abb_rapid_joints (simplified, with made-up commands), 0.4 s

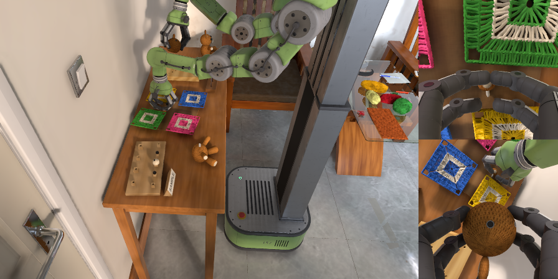R joints 18 -12 69 68 131 165 70, 504 -229 1027, 18 35 -92, 83 45 34, 43, tips 20 -28 145, 18 30 145, -18 32 145, -18 -30 145. L joints -30 26 32 25 149 99 -11, 546 -72 804, 1 0 -100, 98 -18 1, 0, tips 19 8 130, 18 -5 131, -18 -15 129, -18 13 129. Torso joints 752. Base. Camera 301 984 1643, 2 -72 -70, -100 -5 2
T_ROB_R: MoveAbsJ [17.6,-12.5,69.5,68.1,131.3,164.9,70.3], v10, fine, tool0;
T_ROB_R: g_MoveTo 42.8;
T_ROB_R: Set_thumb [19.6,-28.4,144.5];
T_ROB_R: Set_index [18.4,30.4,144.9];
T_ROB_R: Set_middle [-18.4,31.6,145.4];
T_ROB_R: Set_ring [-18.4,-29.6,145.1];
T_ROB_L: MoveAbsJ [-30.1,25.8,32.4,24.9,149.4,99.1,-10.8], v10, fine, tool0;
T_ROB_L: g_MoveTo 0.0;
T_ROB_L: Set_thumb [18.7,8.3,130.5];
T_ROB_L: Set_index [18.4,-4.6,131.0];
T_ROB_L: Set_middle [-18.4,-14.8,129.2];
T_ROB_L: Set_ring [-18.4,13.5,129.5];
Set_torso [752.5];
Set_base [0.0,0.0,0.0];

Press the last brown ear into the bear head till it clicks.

T_ROB_R: MoveAbsJ [17.6,-12.4,68.9,68.6,131.5,164.6,70.5], v10, fine, tool0;
T_ROB_R: g_MoveTo 28.0;
T_ROB_R: Set_thumb [17.7,13.7,123.5];
T_ROB_R: Set_index [19.4,-28.6,106.9];
T_ROB_R: Set_middle [-17.4,-28.4,100.4];
T_ROB_R: Set_ring [-17.4,28.4,102.6];
T_ROB_L: MoveAbsJ [-30.1,24.5,35.5,25.2,148.1,102.1,-12.1], v50, fine, tool0;
T_ROB_L: Set_thumb [18.7,4.6,130.5];
T_ROB_L: Set_index [18.4,-4.0,131.0];
T_ROB_L: Set_middle [-18.4,-8.5,130.7];
T_ROB_L: Set_ring [-18.4,6.5,130.6];
Set_torso [754.2];
Set_base [0.0,0.1,0.0];
